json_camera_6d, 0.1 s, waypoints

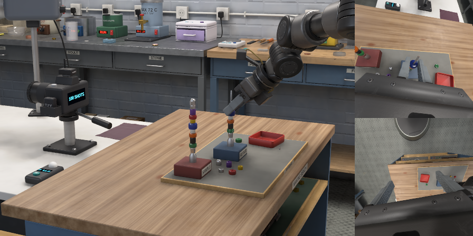R 463 -292 1605, 1 97 25, -25 25 -94, 110. L 141 -23 1552, -58 59 56, 55 -22 80, 20. Camera 517, -1 -97 -25
{"right": {"position": [0.463, -0.292, 1.605], "rotation": [0.968, 0.057, -0.246, -0.253, 0.248, -0.935], "gripper": 0.110}, "left": {"position": [0.141, -0.023, 1.552], "rotation": [-0.593, -0.781, 0.199, 0.554, -0.216, 0.804], "gripper": 0.020}}

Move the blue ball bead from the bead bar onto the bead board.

{"right": {"position": [0.463, -0.291, 1.605], "rotation": [0.968, 0.058, -0.246, -0.253, 0.248, -0.935], "gripper": 0.110}, "left": {"position": [0.142, -0.058, 1.542], "rotation": [-0.600, -0.776, 0.196, 0.549, -0.220, 0.807], "gripper": 0.010}}
